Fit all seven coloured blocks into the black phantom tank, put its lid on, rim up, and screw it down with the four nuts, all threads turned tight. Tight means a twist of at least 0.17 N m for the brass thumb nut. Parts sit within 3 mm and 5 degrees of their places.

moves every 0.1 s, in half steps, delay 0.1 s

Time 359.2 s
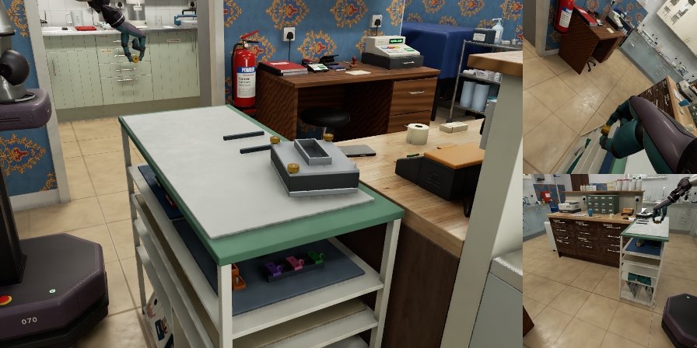C523 R383567668500600500582500558010t516529625i515564625m506545563r490543556l478542551e288481616

B490477500
B494486500
B498494500
B500496500
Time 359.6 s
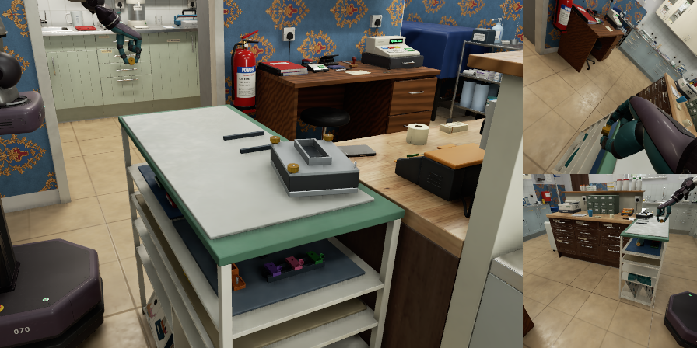C523 R383567660500600500582500558010t514529624i515564625m506545563r490543556l478542551e288481609

B501492500
B502486500
Rt501508498 B503480500
R502498495500500500500 B504474500
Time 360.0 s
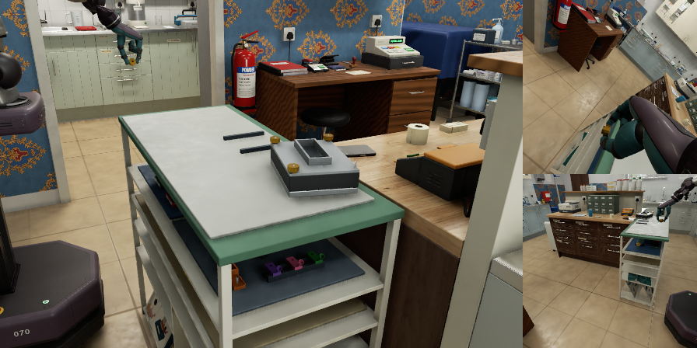C523 R385567656500600500582500558010t514529624i515564625m506545563r490543556l478542551e291481604

B504468501
B505464501
B506459500
B506454500
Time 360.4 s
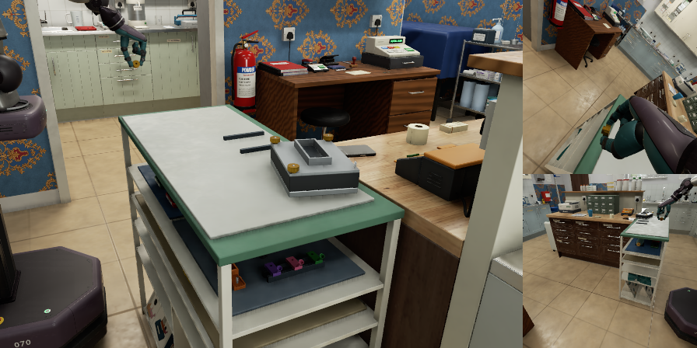C523 R393567642500600500582500558010t515529624i515564625m506545563r490543556l478542551e298481590

B507450500
B507446500
B508443500
B508439501
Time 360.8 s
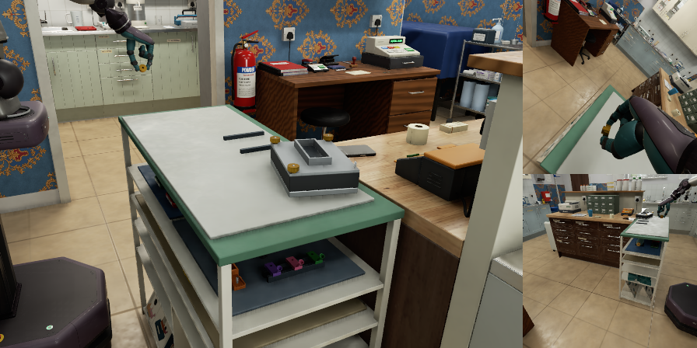C523 R404567621500600500582500558010t515529624i515564625m506545563r490543556l478542551e309481569

B509436501
B509434501
B509432500
B510430500
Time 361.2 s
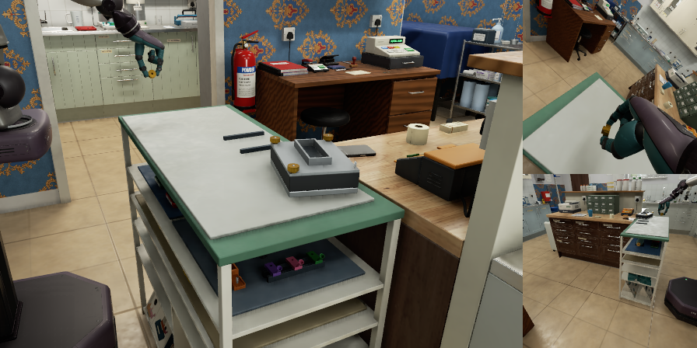C523 R418567596500600500582500558010t515529624i515564625m506545563r490543556l478542551e323481543

B510429500
B510428501
B510427501
B510428500
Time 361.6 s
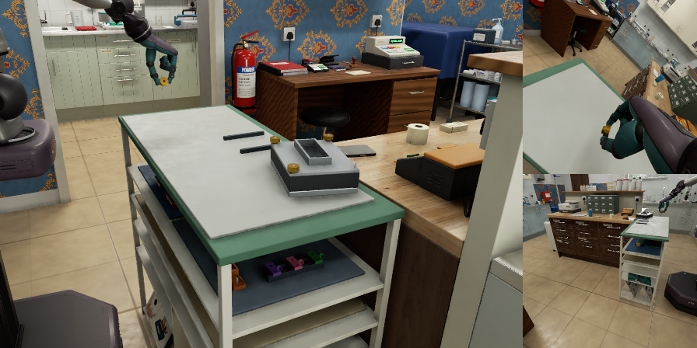C523 R433567568500600500581500558010t515529624i515564625m506545563r490543556l478542551e338481515

B510429500
B510430501
B509431501
Rt502508498 B509433500
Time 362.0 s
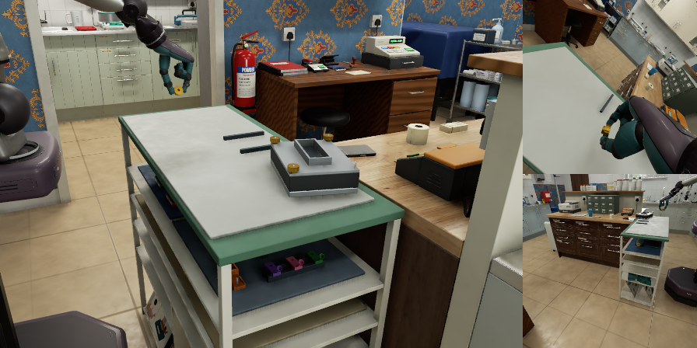C523 R450567537500600500581500558010t515529624i515564625m506545563r490543556l478542551e353481487

B509435500
B508438501
B508442501
B508445500
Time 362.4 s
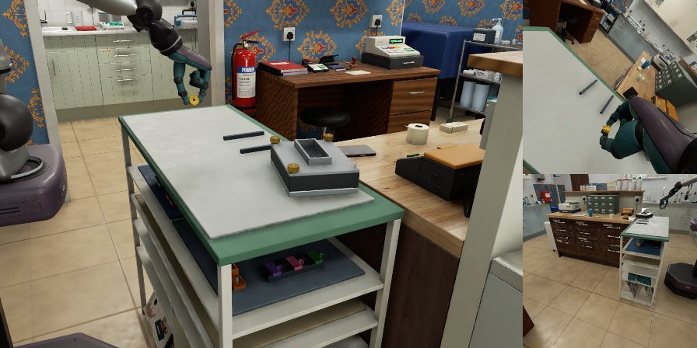C523 R461567516500600500581500558010t516529624i515564625m506545563r490543556l478542551e367481463

B507449500
B506453500
B506458500
B505463500
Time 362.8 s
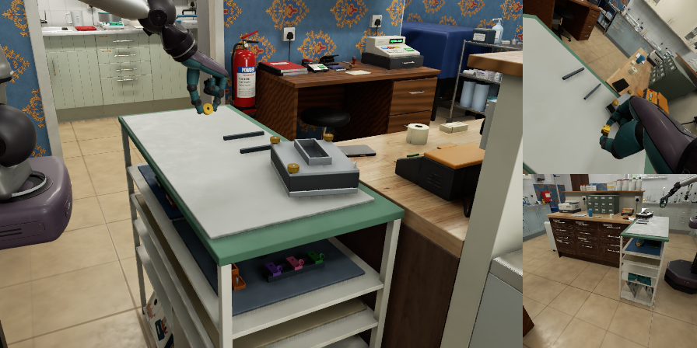C523 R471567497500600500581500558010t516529624i515564625m506545563r490543556l478542551e377481444

B504468501
B504473501
B503479500
B502484500
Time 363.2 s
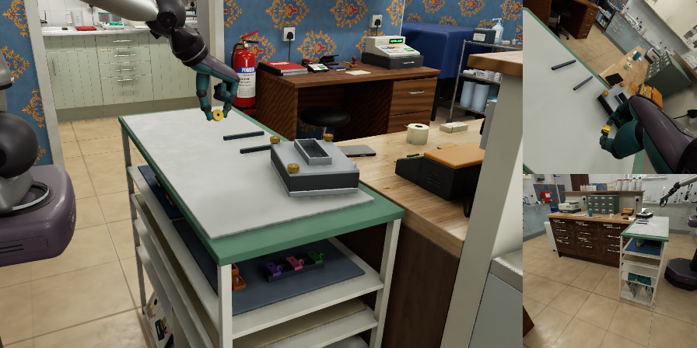C523 R477567486500600500581500558010t516529624i515564625m506545563r490543556l478542551e383481433

B501490500
B501495500
R498500501
hold
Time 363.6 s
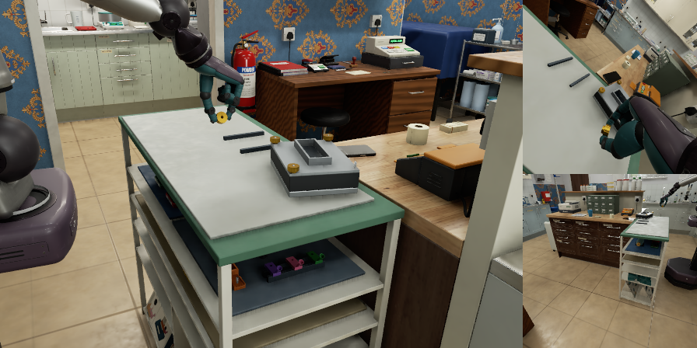C523 R479567484500600500581500558010t516529624i515564625m506545563r490543556l478542551e384481431

hold
hold
R494512515486506499500
R491526533473514497500
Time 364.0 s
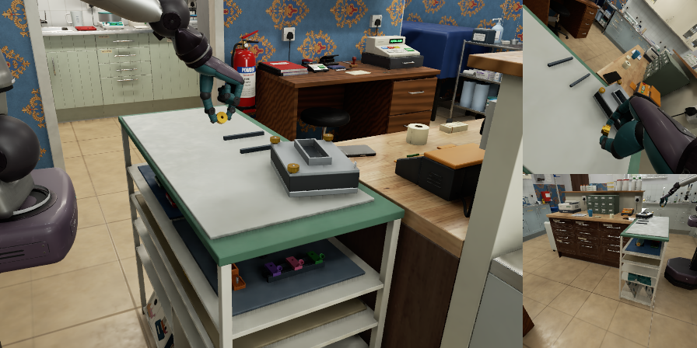C523 R478567484500600498582501558010t516529624i515564625m506545563r490543556l478542551e385481431

R488534548464518492500
R489534551462520489500t499508498
R489534551460520485500
R491536550459520484500
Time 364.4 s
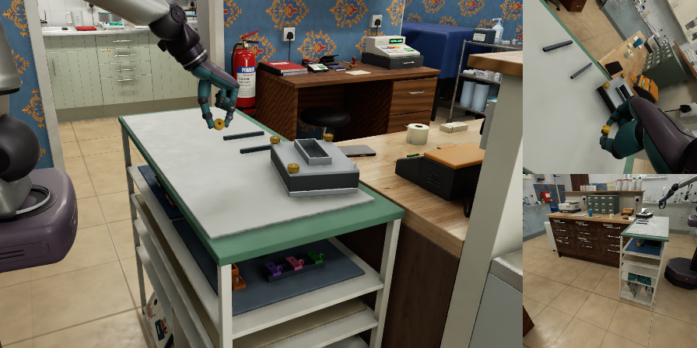C523 R476574492503597475588510547010t515529624i515564625m506545563r490543556l478542551e396481433

R492536552460520481500
R490538553460520481500
R488538552459520479500
R488540552459518479500
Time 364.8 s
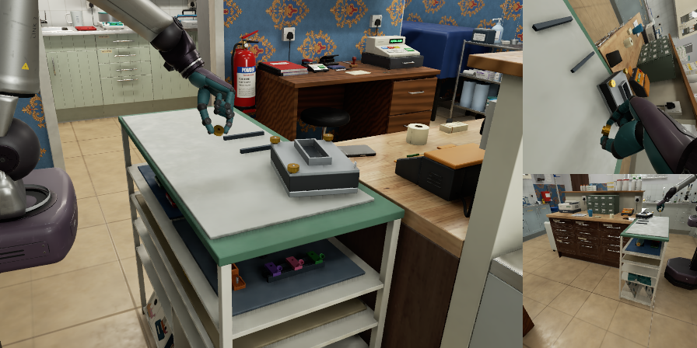C523 R475580501508587451594510533010t514530624i515564625m506545563r490543556l478542551e413485446

R487540551461518478500
R487542551461516478500
R487546546463514479500
R490550540466512480500
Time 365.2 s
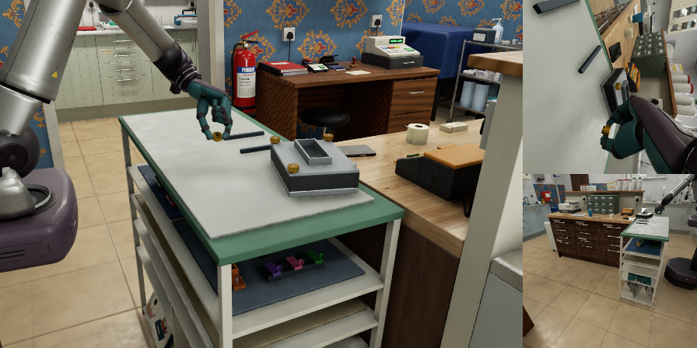C523 R473587509512572431597505522010t514530624i515564625m506545563r490543556l478542551e423496466

R492550527475510484500t502508498
R494550515484506491500
R496546505
R497544499
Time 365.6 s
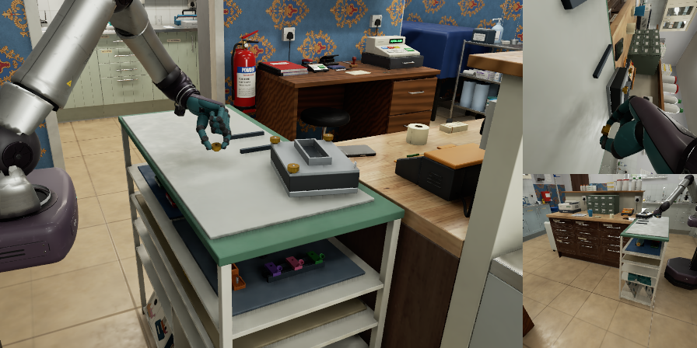C523 R472596513513562422599500517010t515529624i515564625m506545563r490543556l478542551e427505479

R499532498
hold
R499504498
hold
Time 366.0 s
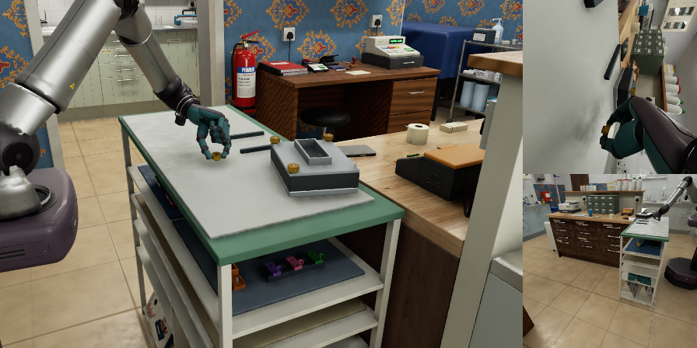C523 R472600513513562422599500517010t516529624i515564625m506545563r490543556l478542551e427507481

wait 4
R498496496
Re506502499
hold
hold
hold
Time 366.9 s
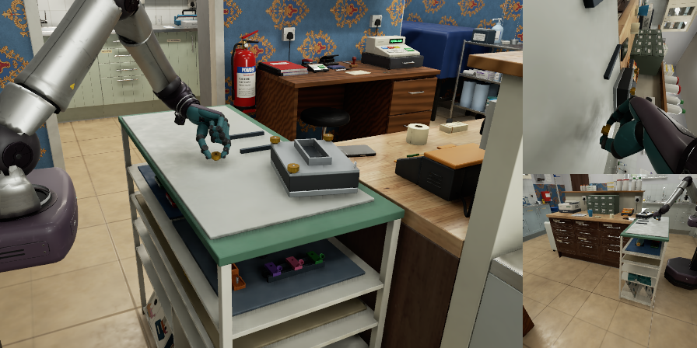C523 R472600513513562422599500517010t516529624i515564625m506545563r490543556l478542551e428507480

R499504498
R499508498
R499512498t499508498i501494499
R499514498
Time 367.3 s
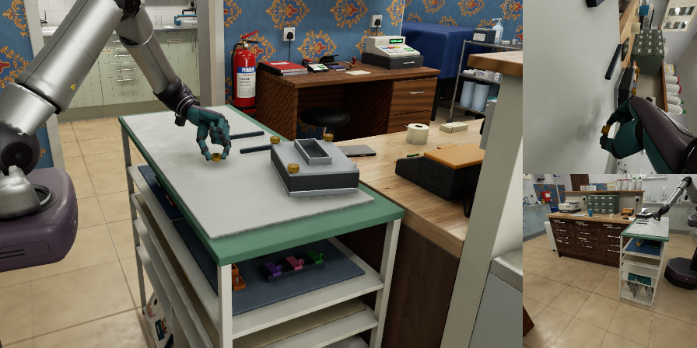C523 R472601513513562422599500517010t515530624i515564625m506545563r490543556l478542551e428508481

R499514498
R499512498
R499508498
hold
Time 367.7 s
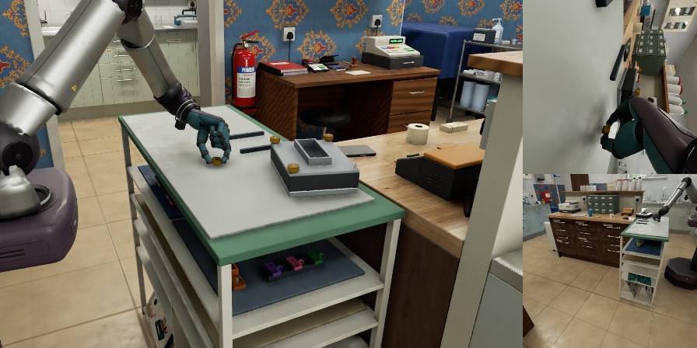C523 R472604513513562422599500517010t514530624i515565625m506545563r490543556l478542551e429509482

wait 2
Rt501505499i501494499
Rt500502500i500498500
Rt500499500i500501500
Rt500497500i500503500
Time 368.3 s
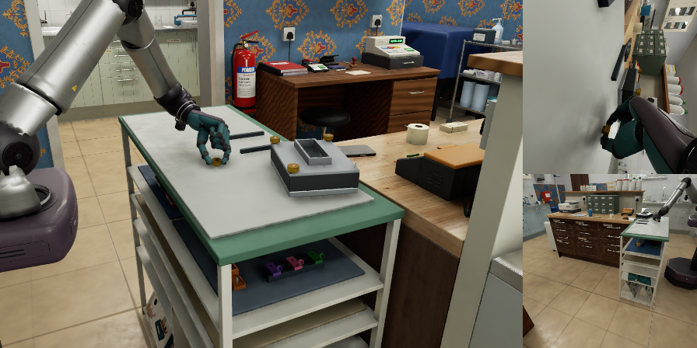C523 R472604513513562422599500517011t514529624i515566626m506545563r490543556l478542551e429509482

Rt500495500i500505500
Rt501490500i500509500m500499505r500498504l501498503
Rt501492500i500506500m500498507r500499504l500499503
Rm500499509r500498507l501498505
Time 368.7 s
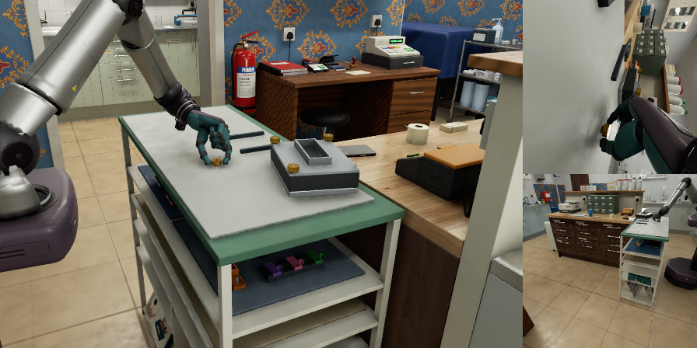C523 R472604513513562422599500517021t515522624i515573626m506544565r490542558l478541553e429509482

Rr500500504l500499503
Rm500501504r500500504
R498496496r500500502l500500502
R498484496r500500502
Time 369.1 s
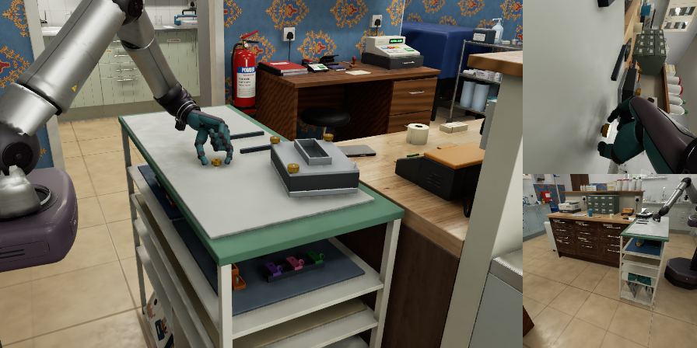C523 R472604513513562422599500517025t515519624i515574626m506544573r490541564l478540557e429509482

R498470496r500500502
R500460496506498503500m500500501l501500502
R500458496516494507500r500499501
R501464493529490516500
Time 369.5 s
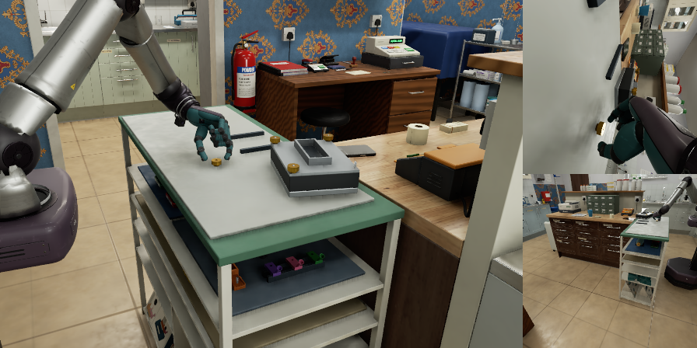C523 R472599513513563424598501518025t515519624i515574626m506544574r490541565l479539559e427505478

R499470494542484523500
R500474491550480525500
R500474491555478525500
R500476491556476524500e468446388
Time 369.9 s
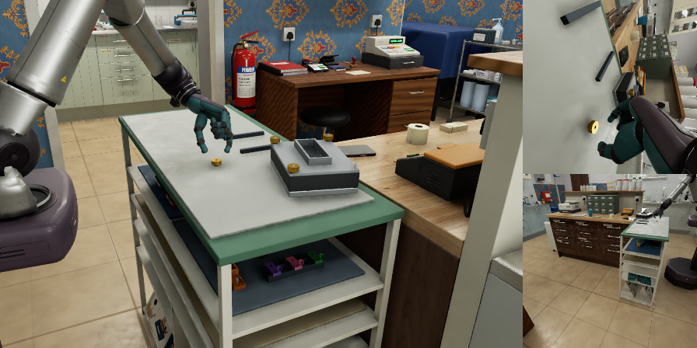C523 R472595513511581443596508528025t515519624i515574626m506544574r490540566l479540559e424494461

R499478489555476522500e462454393
R500478488556474519500
R500478488555474518500
R501480490553476514500
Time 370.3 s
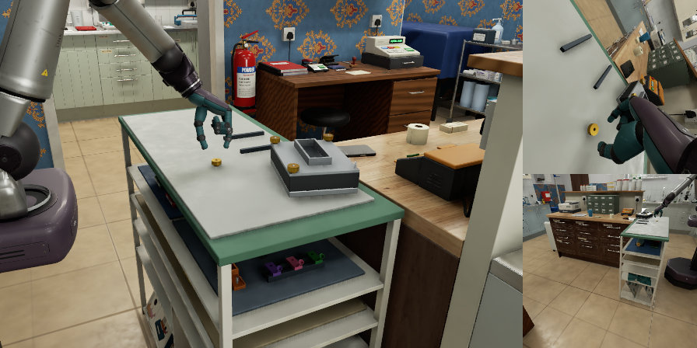C523 R472592513505596474589507545025t515519624i515574626m506544574r490540566l479540559e416486444

R500482491547478511500
R501488493531486506500
R500492496517492502500
hold
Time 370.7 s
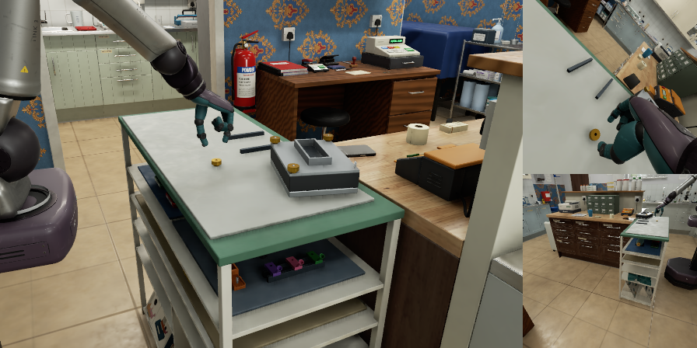C523 R472590512501600499582499557025t515519624i515574626m506544574r490540566l479540559e411484436

hold
hold
hold
Rt500497501i500505501m499500504
Rt500488502i502515502m499502520
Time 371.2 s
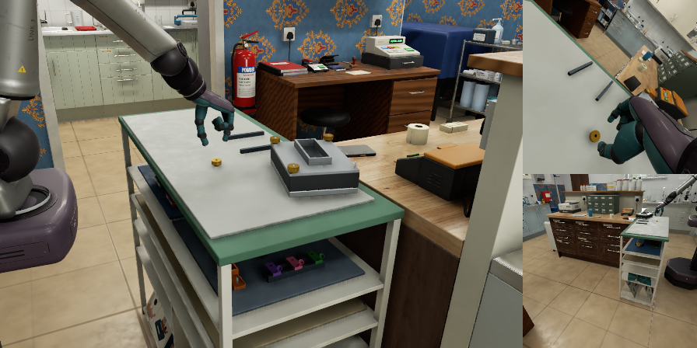C523 R472590513501600500582499557026t515518624i515575626m506544575r490540566l479540559e411484436

Rt500477500i505524500m498523541
Rt500474498i505522498m498556544
Rt500480497i507516497m501554528
Rt500490498m502537508
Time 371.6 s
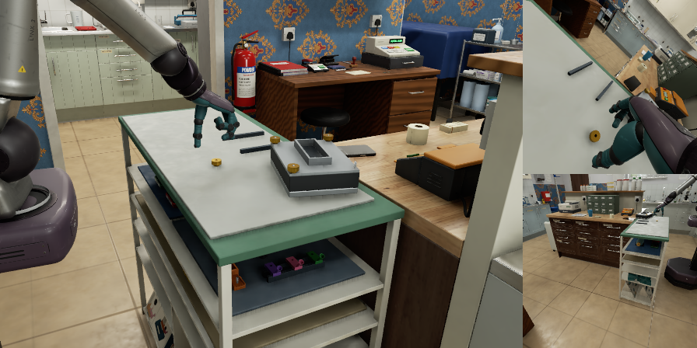C523 R472590513501600500582499557090t515491624i521602625m504590625r490540566l479540559e411484436

Ri503504499m502517500
Rm501508500
R499502498t500505501i500495501m500492500
R499514498498496501500t500511501i500488501m500488500
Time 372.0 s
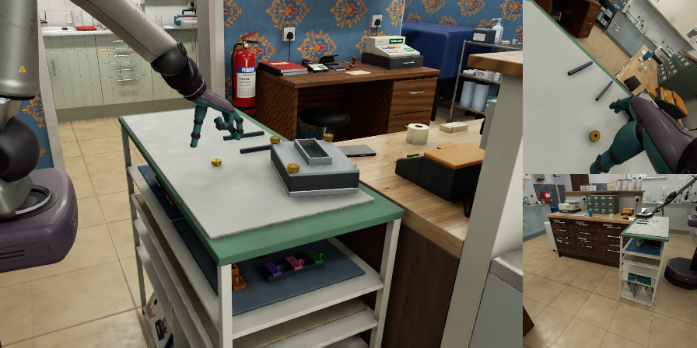C523 R472590513501600500582499557095t515491624i524602625m506600625r490540566l479540559e411484436

R499528498499490503500t500515501i500487501m500488500
R501536497499486503500t500513500i500489500m500488500
R501534497501488502500t500512500i500489500m500488500
R499522498500492500500t500513500i500489500m500488500
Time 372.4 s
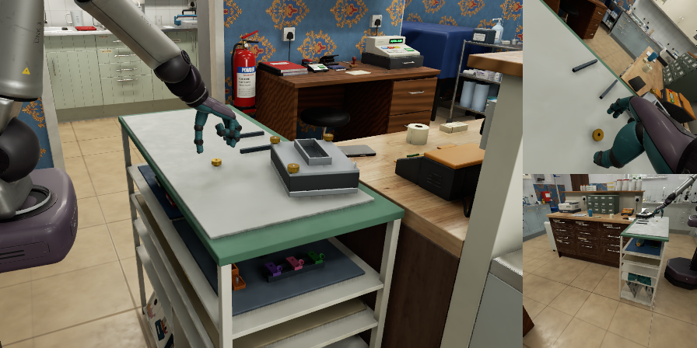C523 R472595513499600500578501562066t515506624i524588626m506586625r490540566l479540559e416485437

R499510498t500513500i500489500m500488500
Rt500510500i500489500m500495500
Rt500502500i500495500m500495500
Rt500502500i500496500m500497500
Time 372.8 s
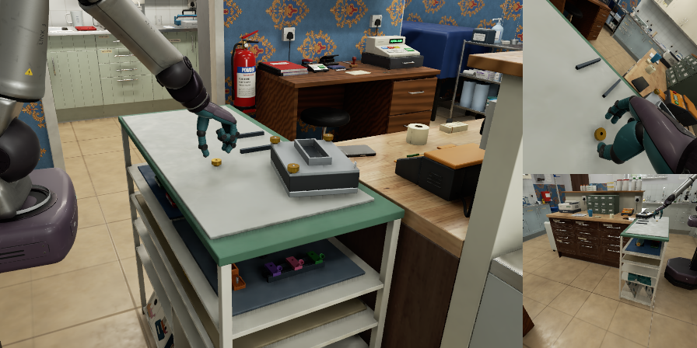C523 R472597513500600500577500563043t515518624i524575626m506576625r490540566l479540559e417486438

Rm500498500
Rt501509499i499494499m500496499r500500498l500500499
Rt500504499i500497499m500498499r501500500l500499500
Rt500499500i500501500m500499500r500500501
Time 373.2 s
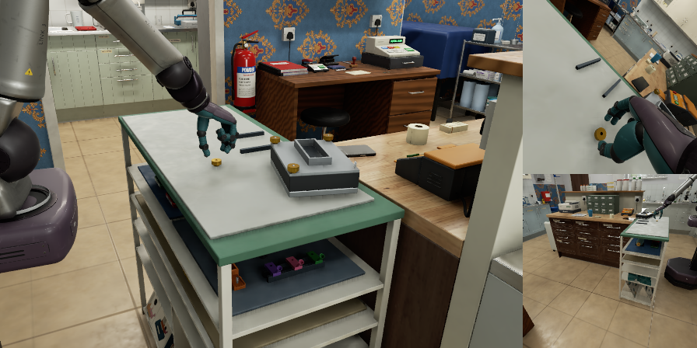C523 R472597513500600500577500563033t515524624i523571625m506572624r490540565l479539559e417486438

R499500498t500497501m500501501r500500501l500500501
R498512496502498499500
R498526496
R498534496
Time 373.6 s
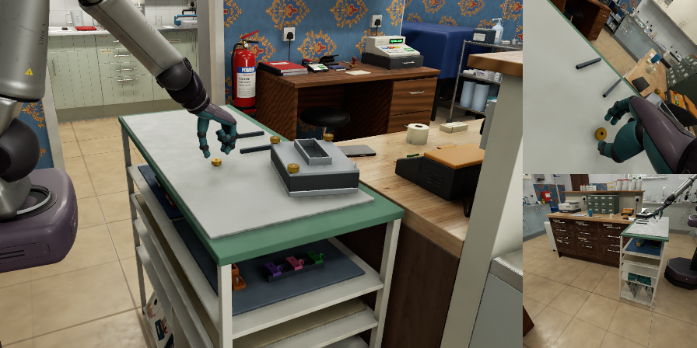C523 R472599513500600500577500564038t515521625i524574625m506573625r490540566l478539560e417486440

R498534496
R498522496
hold
hold
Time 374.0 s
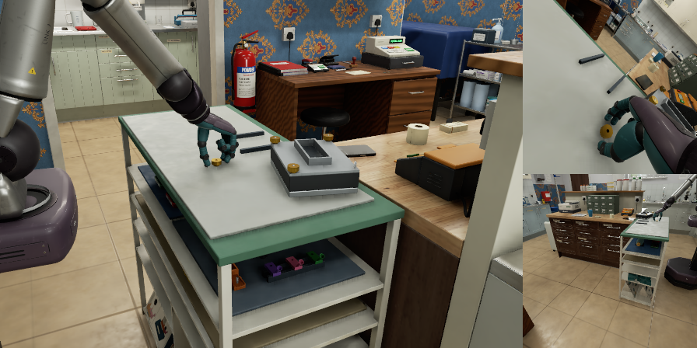C523 R472603513500600500577500564038t515521625i524574625m506573625r490540566l478539560e418487444

R499500498t500508500i500494500m500494500
Rt500512500i500488500m500488500
Rt500503500i500493500m500494500
Rt500508498i500496499m500496499r500500499l501500499
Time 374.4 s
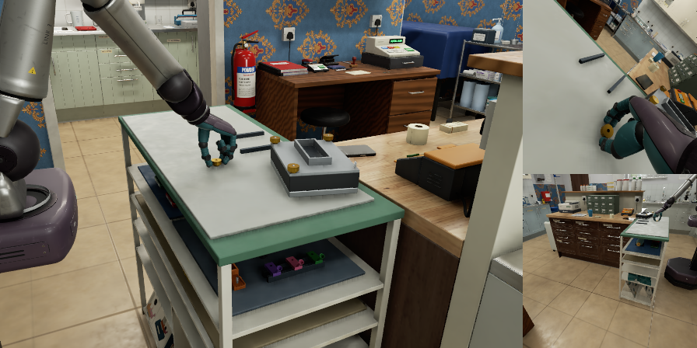C523 R472604513500600500577500564021t515529625i524565626m506565626r490540566l478539560e418487444

Rt501515495i499495498m500494497r500500497l501500497
Rt501518495i499493498m500492497
Rt501515496r500500497l501500497
Ri499492498r500500497l501500497
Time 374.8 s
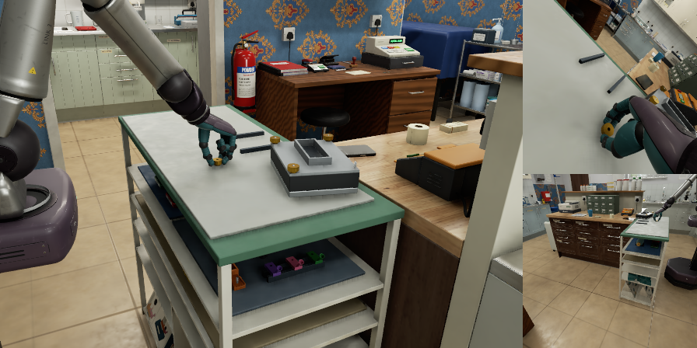C523 R472604513500600500577500564017t516532624i524564625m506564625r490540563l479539557e418487444

Rm500492497
Rr500500497l500500498
Rt501515495m499492497r500500497l500500498
Rt501516495m499491497l500500498
R498492496i498492497r500501498l500501498
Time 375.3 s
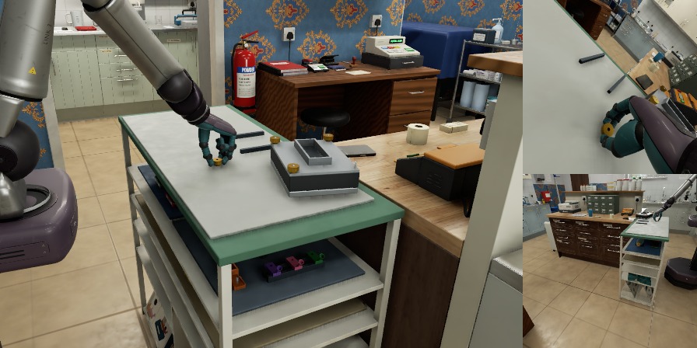C523 R472604513500600500577500564017t516532624i524564625m506564625r490540559l479539554e418487444

R499462498t501517494
R501426497i499491497m500491496l500501499
R503398494500498500500t501518494r499501499l500501499
R514390488500494500500
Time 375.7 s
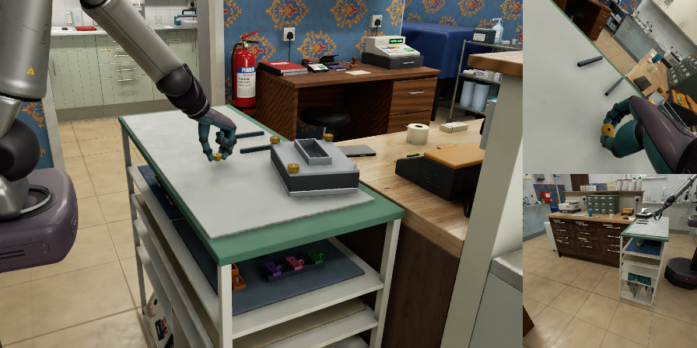C523 R473596513500600500577499564017t516532624i524564625m506564625r490541557l479541552e415485436

R548408476500484500500t501519493m500490496l500501499e511504421
R585434460500474500500t501520493i498490497r500501499e562526409
R620464443501466502500e608552393
R636482437501460502500r500502499e631578385
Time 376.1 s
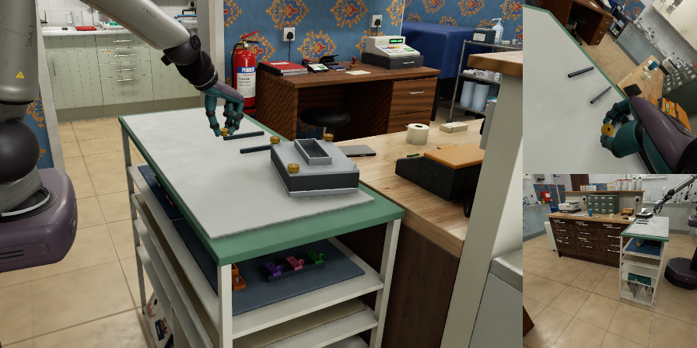C523 R482581508500600500570500572016t516532624i524563625m506564625r490542556l478542551e422488421

R643494433500458500500e635602389
R643498433501458497500
R642500431501458497500
R641498432502458499500
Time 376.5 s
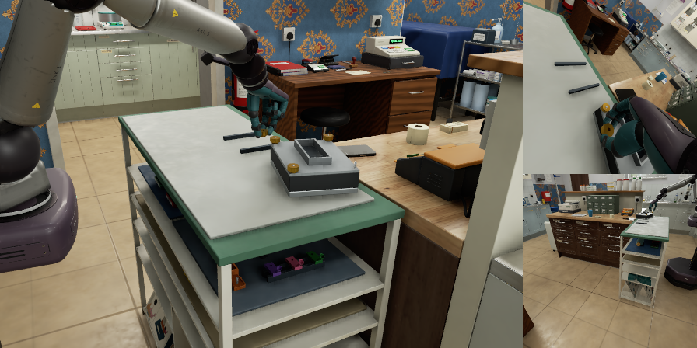C523 R507580497500600500550500587016t515532624i524563625m506564625r490543556l478542551e445507403

R642500434500458500500
R640500435500458500500
R629500440499462498500
R618500444499466498500
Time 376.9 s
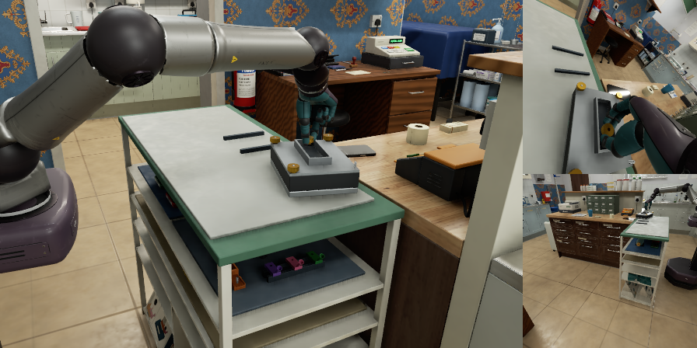C523 R532580485500600501526499597016t515532624i524563625m506564625r490543556l478542551e461528403

R599508452499470498500
R578522464499476498500
R553528476499484498500
R526520486
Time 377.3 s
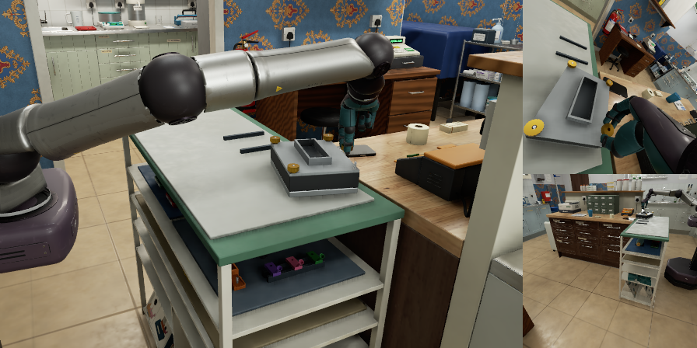C523 R549582477500600501509499600016t515532624i524563625m506564625r490543556l478542551e470540415

hold
R501498497
hold
hold
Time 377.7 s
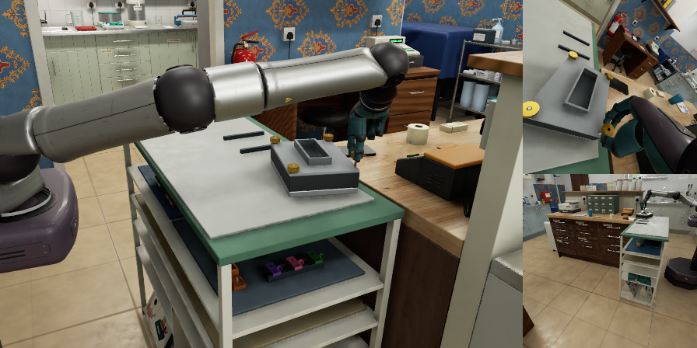C523 R552584476500600500507500600016t515532624i524563625m506564625r490543556l478542551e471542417

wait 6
R496498502
hold
hold
R496498500
